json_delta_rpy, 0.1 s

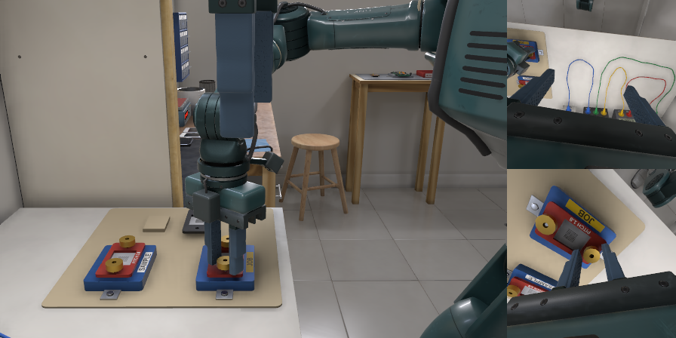R 419 -8 40, 1 1 -100, -84 54 0, 32. L 349 227 314, 0 0 -100, 0 100 0, 110. Base. Camera 302 564 376, 12 -94 -32, -99 -13 0

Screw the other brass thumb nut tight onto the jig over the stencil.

{"right": {"rotation": {"roll": 0.0, "pitch": 0.0, "yaw": 1.2}}}
